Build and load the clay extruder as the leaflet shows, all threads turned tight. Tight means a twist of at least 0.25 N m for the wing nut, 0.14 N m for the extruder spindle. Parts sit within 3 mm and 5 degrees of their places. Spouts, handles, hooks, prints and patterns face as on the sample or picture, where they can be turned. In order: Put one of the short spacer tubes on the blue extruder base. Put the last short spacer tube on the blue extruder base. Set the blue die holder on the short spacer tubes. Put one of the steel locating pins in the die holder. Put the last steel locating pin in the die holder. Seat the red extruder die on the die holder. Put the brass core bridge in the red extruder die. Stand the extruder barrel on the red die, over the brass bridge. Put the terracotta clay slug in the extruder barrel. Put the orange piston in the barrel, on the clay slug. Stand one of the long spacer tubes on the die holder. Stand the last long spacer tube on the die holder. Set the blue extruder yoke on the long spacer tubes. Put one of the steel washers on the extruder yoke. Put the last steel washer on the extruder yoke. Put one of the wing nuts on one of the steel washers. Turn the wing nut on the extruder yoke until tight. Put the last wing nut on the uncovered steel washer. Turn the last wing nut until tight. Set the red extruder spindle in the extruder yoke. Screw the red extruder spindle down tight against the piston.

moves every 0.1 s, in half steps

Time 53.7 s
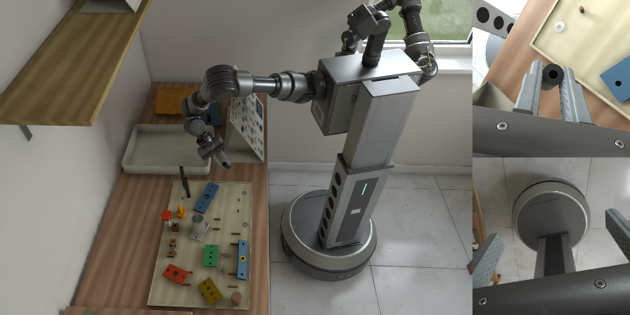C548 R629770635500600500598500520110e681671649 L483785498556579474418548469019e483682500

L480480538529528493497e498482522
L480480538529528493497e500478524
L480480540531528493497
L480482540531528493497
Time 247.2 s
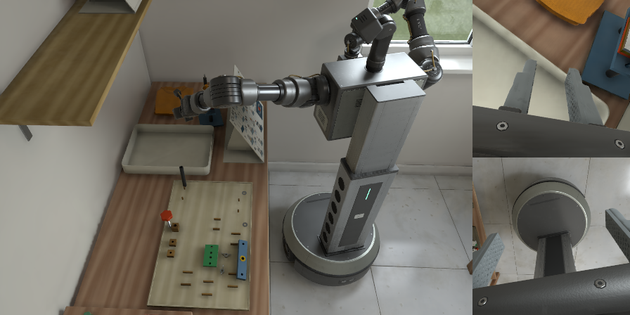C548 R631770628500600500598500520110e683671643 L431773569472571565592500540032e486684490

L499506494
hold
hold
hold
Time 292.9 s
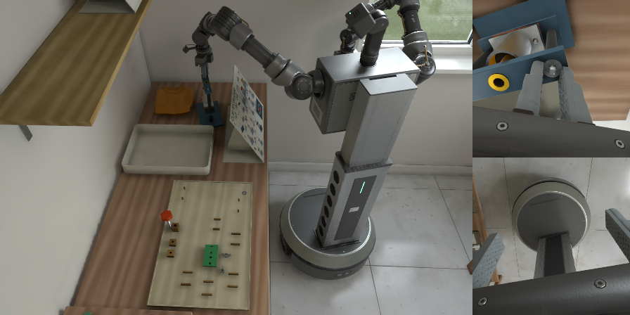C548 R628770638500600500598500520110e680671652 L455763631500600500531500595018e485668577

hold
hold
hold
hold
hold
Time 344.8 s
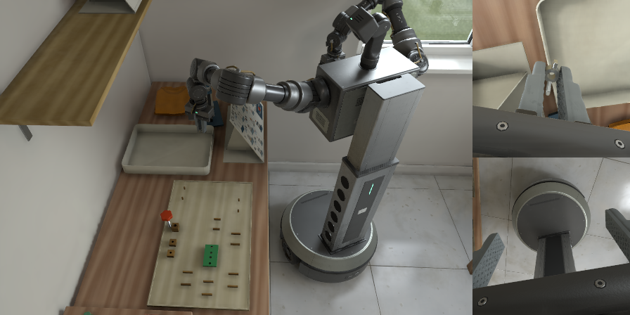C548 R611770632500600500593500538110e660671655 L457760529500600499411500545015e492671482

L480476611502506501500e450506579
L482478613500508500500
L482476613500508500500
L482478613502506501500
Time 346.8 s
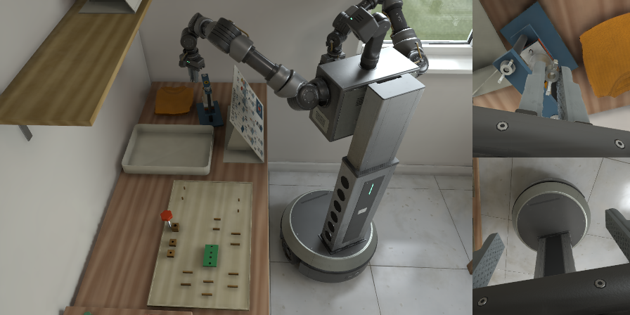C548 R611770632500600500593500537110e661671655 L444752603500600500419500558015e485667553

L501498502 B500500462
R504500501 B500500450
B500500451
B500500464
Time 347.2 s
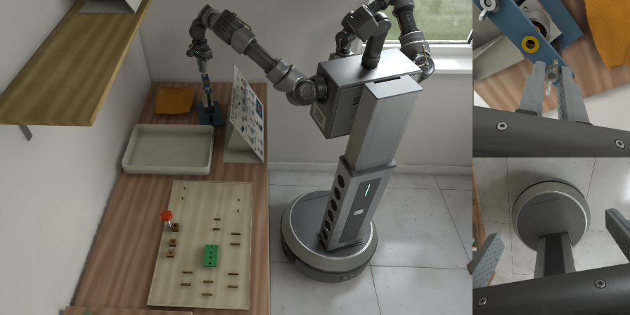C548 R624770633500600500597500526110e675671650 L454751626500600500426500568015e488667571

B500500483
R495498495 L493502491
hold
hold
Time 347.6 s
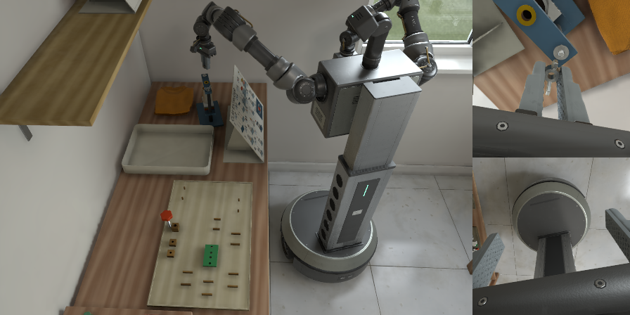C548 R626770633500600500597500523110e678671649 L456752630500600500428500570015e489667575

hold
hold
hold
hold
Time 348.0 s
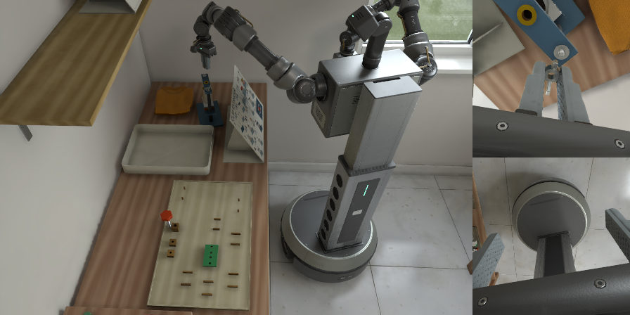C548 R626770633500600500597500523110e678671649 L457751630500600500428500570015e489667575

hold
hold
hold
L502506500
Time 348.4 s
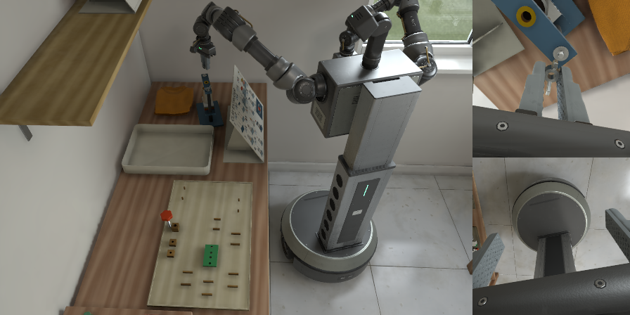C548 R626770633500600500597500523110e678671649 L457752630500600500428500570015e489667574

L500512500
L500518502
L500516502
hold
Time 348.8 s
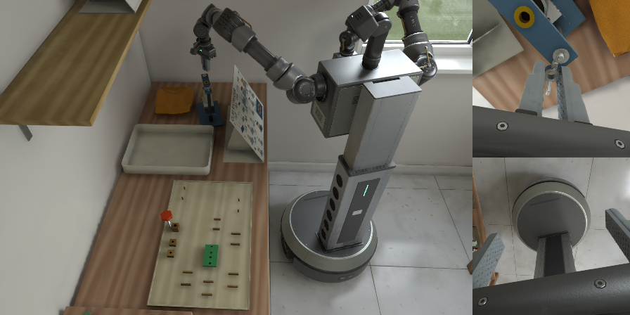C548 R626770633500600500597500523110e678671649 L457754630500600500428500570015e488669575

L502502500500498500500
hold
hold
hold
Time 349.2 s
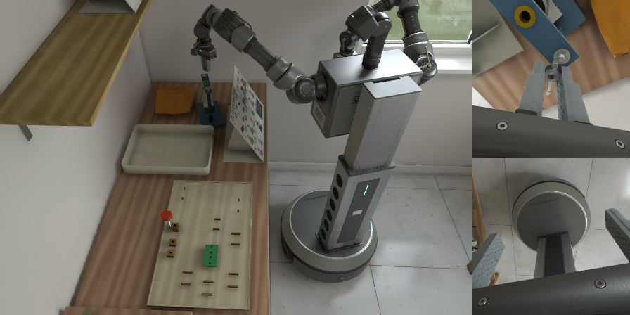C548 R626770633500600500597500523110e678671649 L457755630500600500428500569015e488669575

L492508501
L488516502
L484522502
L486522502
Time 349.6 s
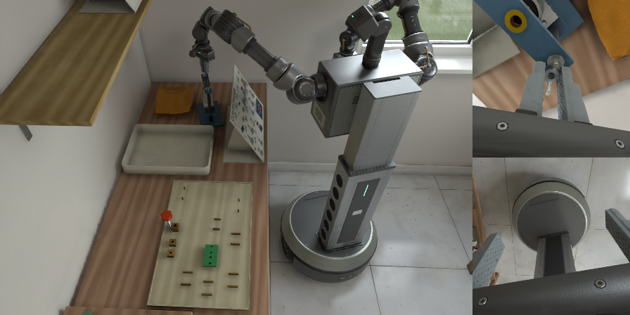C548 R626770633500600500597500523110e678671649 L454758631500600500428500569015e487671576

L490518503
L496514501
L500510500
L502510500
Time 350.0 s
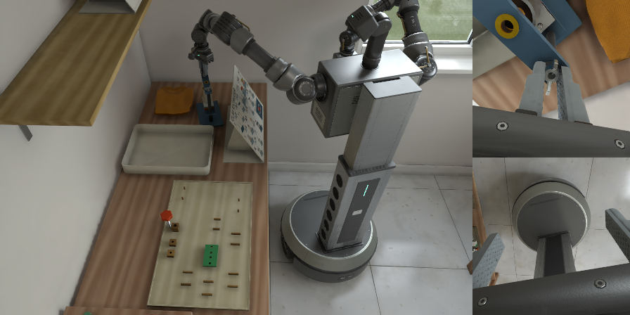C548 R626770633500600500597500523110e678671649 L453761631500600500428500569015e486673577

hold
hold
hold
hold
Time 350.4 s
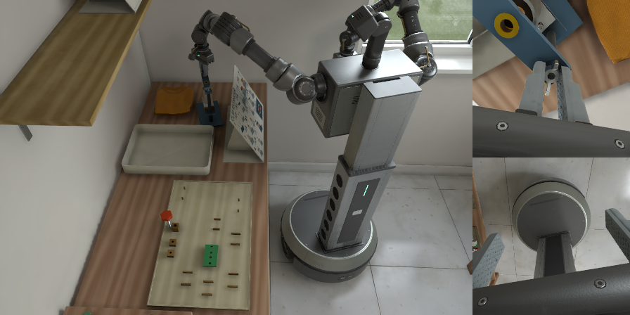C548 R626770633500600500597500523110e678671649 L454762631500600500428500569015e486674577

hold
L498500498
hold
L500502500
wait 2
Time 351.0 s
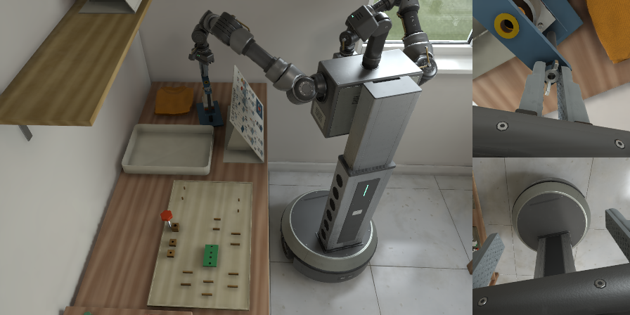C548 R626770633500600500597500523110e678671649 L454762631500600500428500569015e486674577

hold
L498502500
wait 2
L498502500500546500500
L498502500500592500500
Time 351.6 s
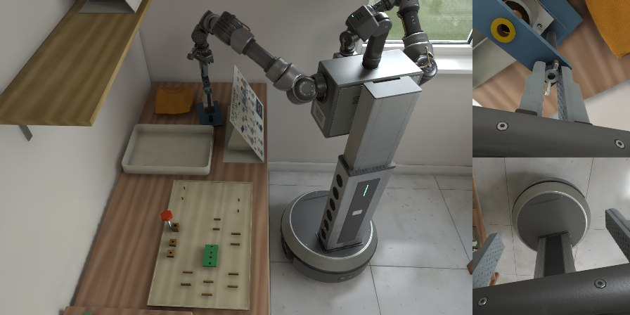C548 R626770633500600500597500523110e678671649 L454762631500600500442500582015e486673577

L498500500500618500500
L498500500500618500500
L498500500500620502500e511488505
L498498500500620502500e504496502
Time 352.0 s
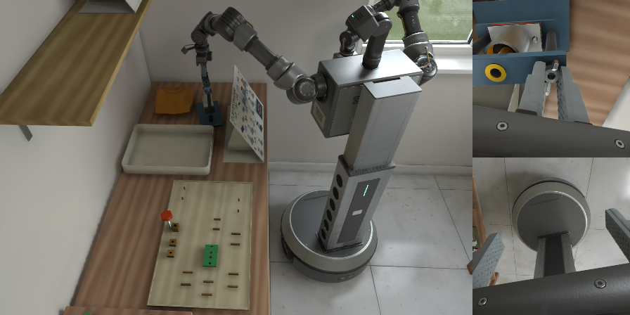C548 R626770633500600500597500523110e678671649 L454762631500600500520500598015e489670579

L498498500500618500500e502500502
L498498502500618500500e500500502
L498496502500618500500e502498502
L498496502500612502500e502498500
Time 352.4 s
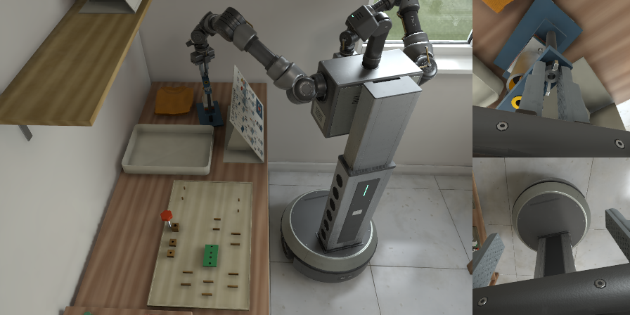C548 R626770633500600500597500523110e678670649 L454762631500600500579500561015e489670579

L498496502500572502500
L498496502500532500500
hold
hold
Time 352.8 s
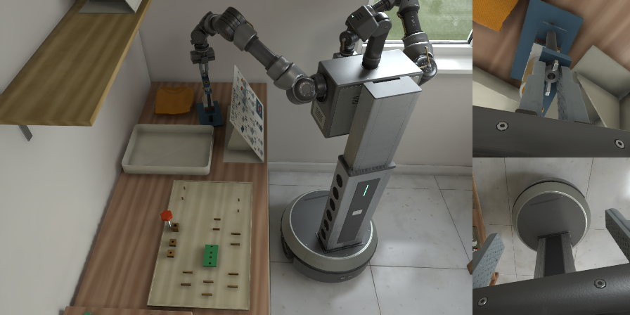C548 R626770633500600500597500523110e678671649 L454762631500600499595500532015e490670579

hold
L500496502502498502531
hold
hold
L498496502500500500500
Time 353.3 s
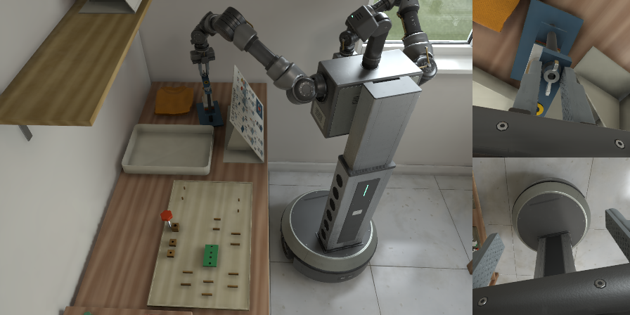C548 R626770633500600500597500523110e678671649 L453762631499600500594501533029e490669579

hold
hold
L500500488500490500500
L496496467500476500500
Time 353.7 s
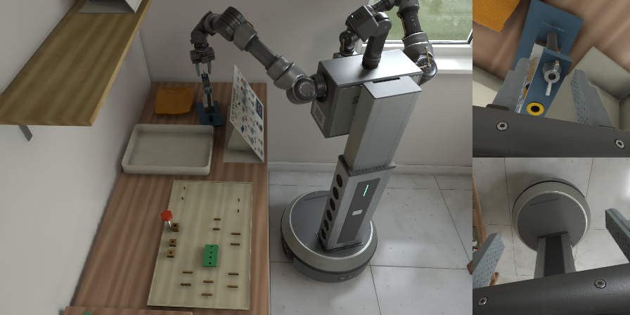C548 R626770633500600500597500523110e678671649 L453761630500600499594500534046e490669578

L490496452502464500500
L484498452500458500500
L476500465500458500500
L470500484500458500500
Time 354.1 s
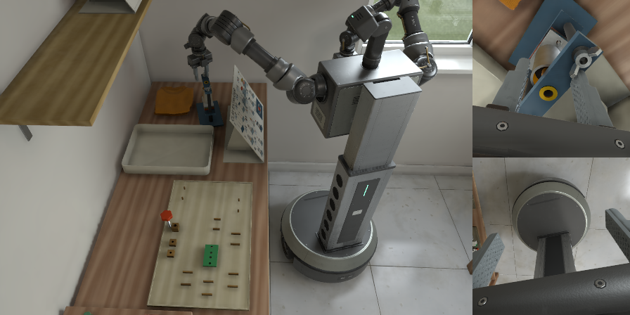C548 R626770633500600500597500523110e678671649 L450761622500600500581500558046e486669571

L470500500500458500500
L474500511500458500500
L482500518500456500500
L489500527500458500500
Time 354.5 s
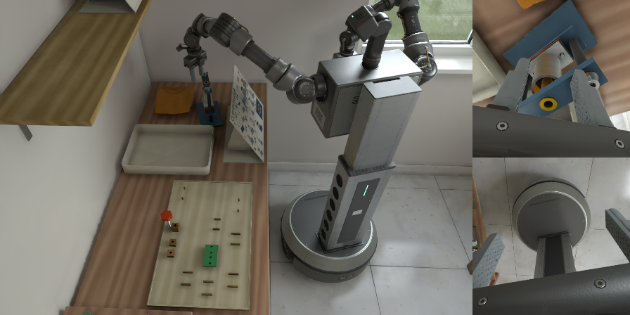C548 R626770633500600500597500523110e678671649 L445761623500600500561500579046e485673573

L504500531500458500500
L520500533500458500500
L535500523500458502500
L545500510500458500500
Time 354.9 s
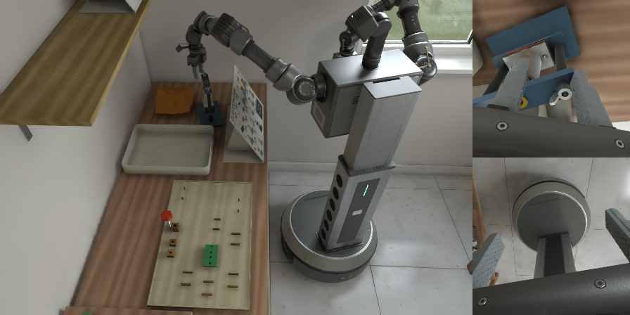C548 R626770633500600500597500523110e678671649 L448761629500600500535500594045e485675577

L540502503500468500500
L525504509500482500500
L512506514
L504504513
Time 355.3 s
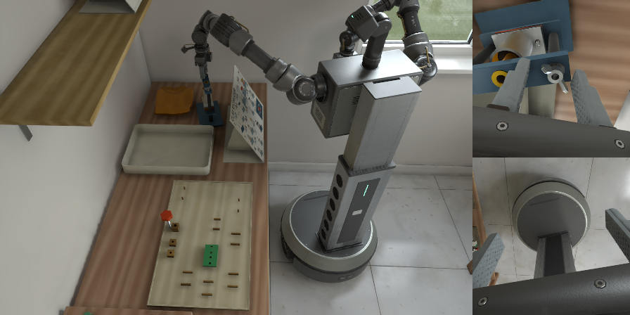C548 R626770633500600500597500523110e678671649 L454762630499600500520500598046e485674577

hold
hold
hold
L500500498
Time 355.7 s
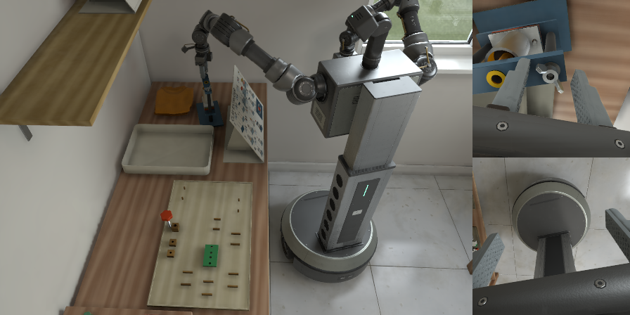C548 R626770633500600500597500523110e678671649 L454762631499600500521500598046e485675577

hold
L500500500500500500497
L500500500
hold
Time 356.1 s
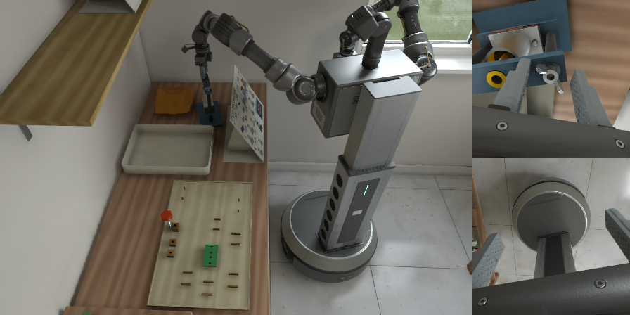C548 R626770633500600500597500523110e678671649 L454762631499600500521500598043e485675577

L500500500500500500497
hold
L502500500500500500497
hold
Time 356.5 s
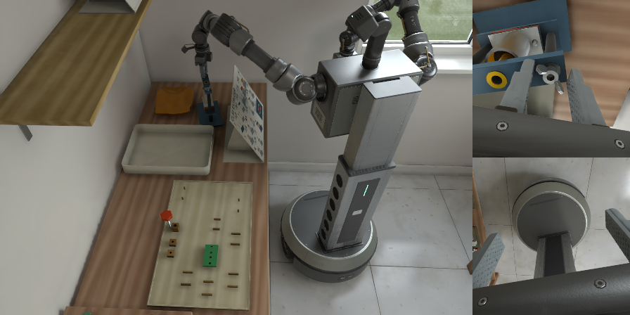C548 R626770633500600500597500523110e678671649 L454762631500600500521500598037e485675577

L500498498500500500497
hold
L500500500500500500497
hold
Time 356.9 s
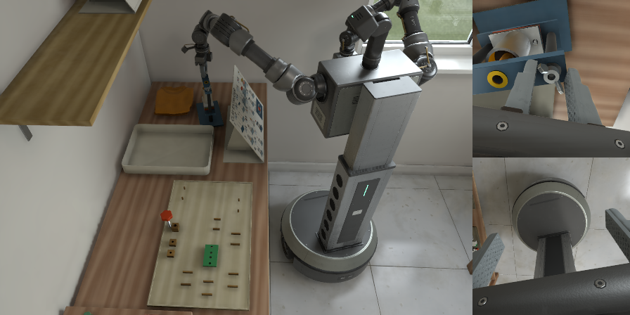C548 R626770633500600500597500523110e678671649 L454762631500600500521500598031e485675577

L500500500500500500497
hold
L500498500500500500497
hold
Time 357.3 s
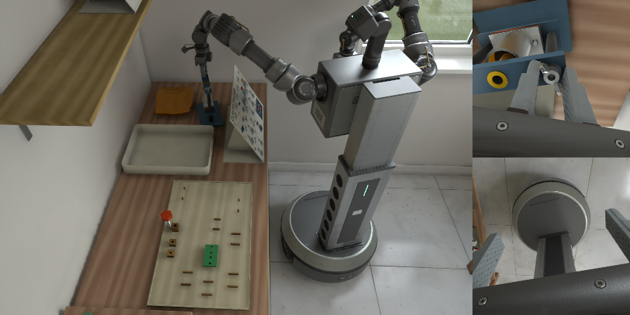C548 R626770633500600500597500523110e678671649 L453762631500600500521500598025e485675577

L502500500500500500497
hold
L500500500500500500497
hold
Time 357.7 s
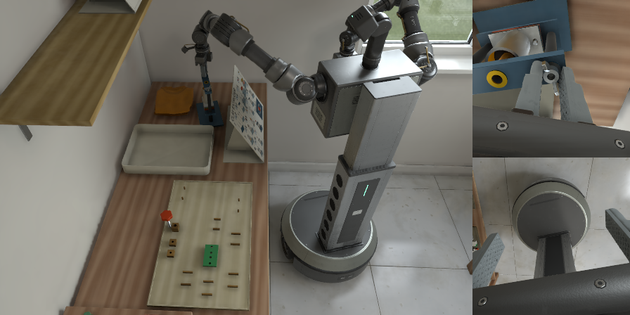C548 R626770633500600500597500523110e678671649 L454762631500600500521500598019e485675577

L500500500500500500497
hold
L500500500500502500497
hold
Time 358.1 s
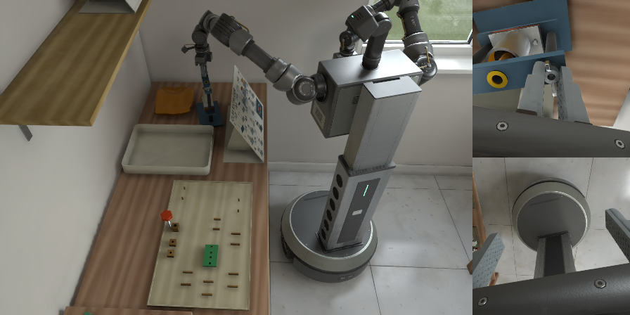C548 R626770633500600500597500523110e678671649 L454762631500600500521500598014e485675577

L500498500500500500497
hold
hold
L500498500500522500500
L500498500500562500500
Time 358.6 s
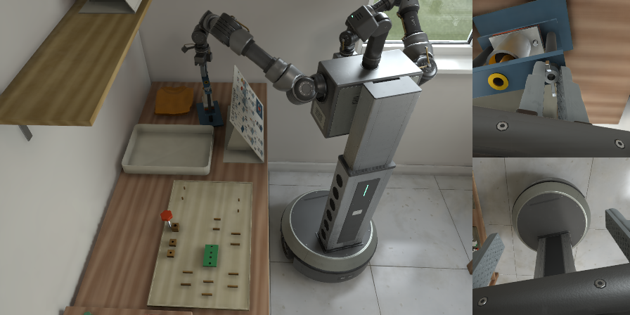C548 R626770633500600500597500523110e678671649 L454762631500600500530500595014e486674577

L500498500500594500500
L500498500500608500500
L500498500500610500500
L500498500500608500500e513486506
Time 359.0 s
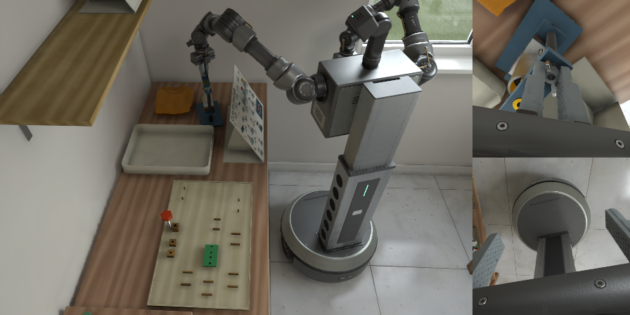C548 R626770633500600500597500523110e678671649 L454762631500600500586500551014e489671578

L500498500500608500500e506492503
L502498500500610500500e502496500
L502498500500608500500e502498500
L502498500500608500500e502500500
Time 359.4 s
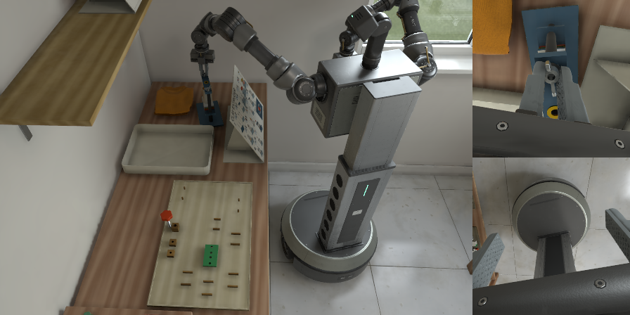C548 R626770633500600500597500523110e678671649 L454762631500600500598500479014e490670579

L502498500500610500500e500500500
L502498500500608500500e498500500
L502498500500608500500
L502498500500608500500e509492505
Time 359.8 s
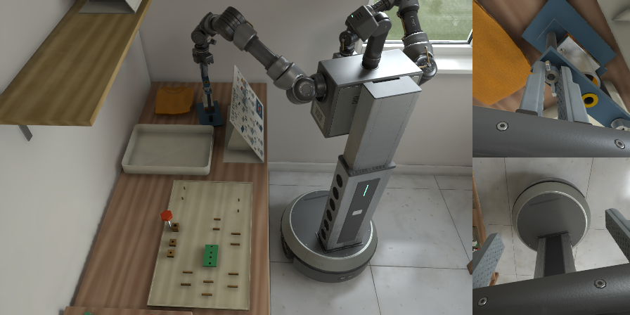C548 R626770633500600500597500523110e678670649 L454762631500600500557500418014e490669579

L502498500500610500500
L502498500500610500500
L500498500500586500500
L500498500500544500500
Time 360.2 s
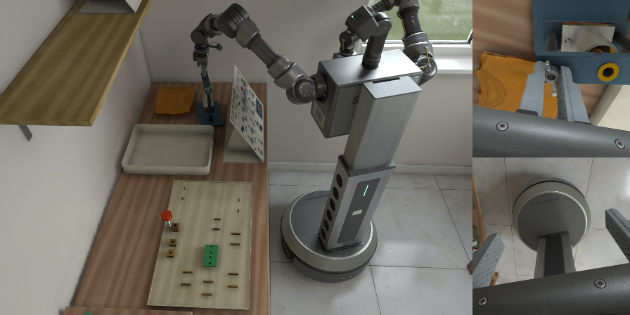C548 R626770633500600500597500523110e678671649 L454762631500600500495500400014e493667580

L502498500500514500500
hold
hold
L502498500500500500532
hold
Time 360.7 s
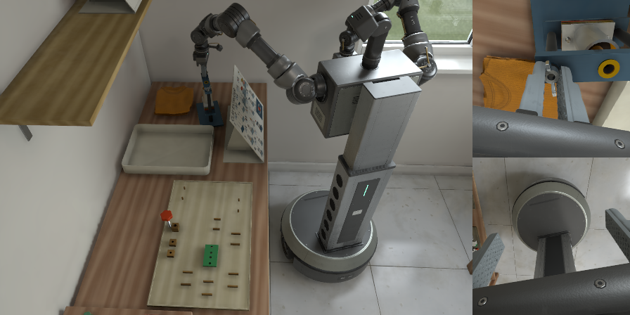C548 R626770633500600500597500523110e678671649 L454762631500600500492500400014e493667581

hold
hold
hold
hold
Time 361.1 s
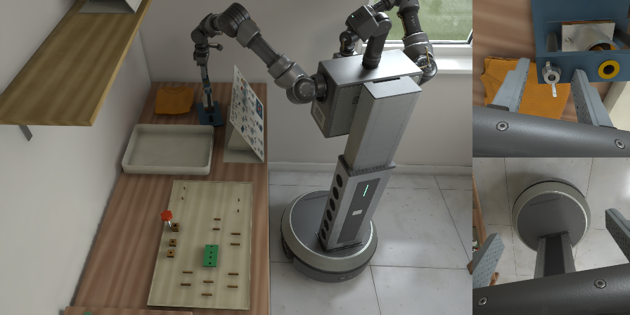C548 R626770633500600500597500523110e678671649 L454762631500600500492500400046e493666581

L498500500500492500500
L500500500500456500500
L500500500500416500500
L500500498500390500500
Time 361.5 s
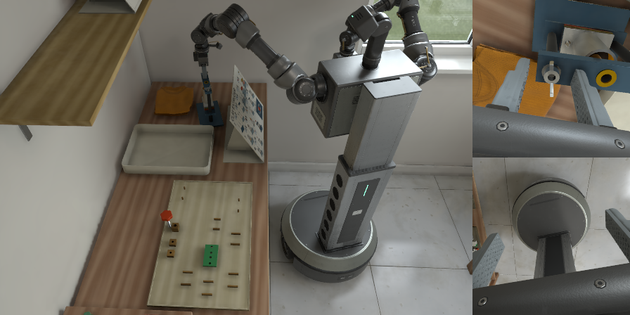C548 R626770633500600500597500523110e678671649 L454762631500600500520500402046e492668580

L498500498500386500500
L500500500500386500500e477522489
L500500500500388500500
L500500500500388500500
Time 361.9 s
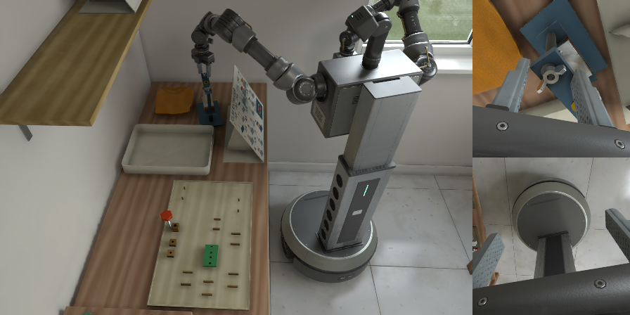C548 R626770633500600500597500523110e678671649 L454762631500600500583500445046e488671578

L500500500500386500500
L502500500500388500500
L500498500500388500500
L500500500500386500500
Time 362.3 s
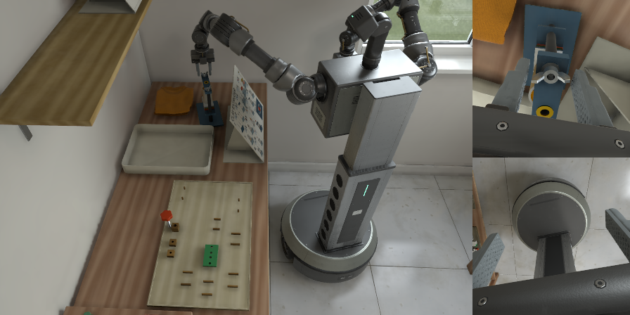C548 R626770633500600500597500523110e678671649 L454762631500600500598500520046e485675577

L500500500500386500500e482526496
L500500500500386500500
L500500498500386500500
L500500498500386500500e496508499
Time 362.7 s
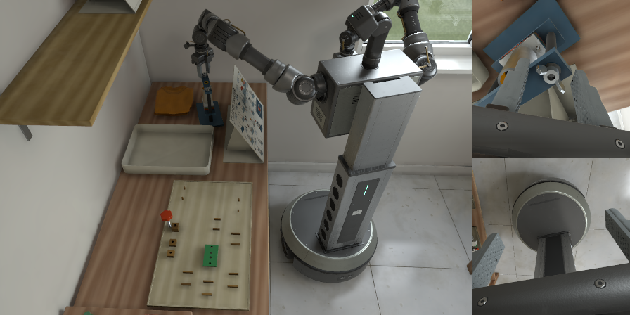C548 R626770633500600500597500523110e678670649 L453762631500600500555500584046e482680576

L502500500500394500500
L502498500500432500500
L502500500500472500500
L500500500
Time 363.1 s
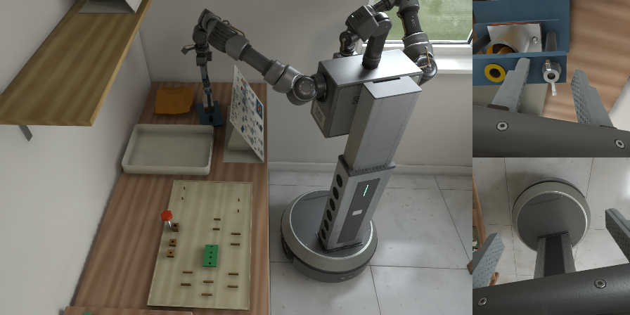C548 R626770633500600500597500523110e678671649 L454762631500600500507500600046e481681576

L500500500
hold
L500498500500500500497
hold
L500500500
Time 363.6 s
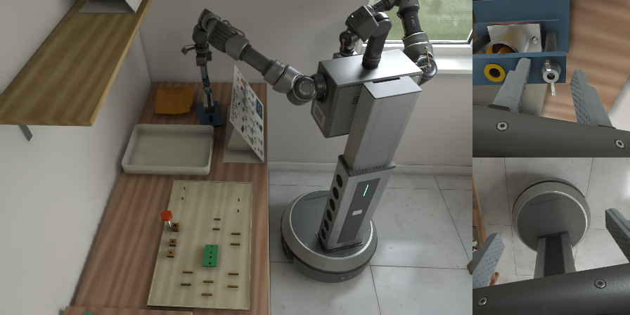C548 R626770633500600500597500523110e678671649 L454762631500600500507500600043e482681576

L500500500500500500497
L500500500500500500497
L500500500500500500497
L502500500500500500497
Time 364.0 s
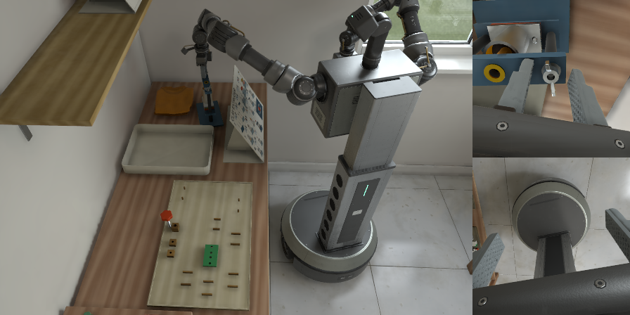C548 R626770633500600500597500523110e678671649 L454762631500600500507500600037e482681576

L502500500500500500497
L500498500500500500497
L500498498500500500497
L500500498500500500497
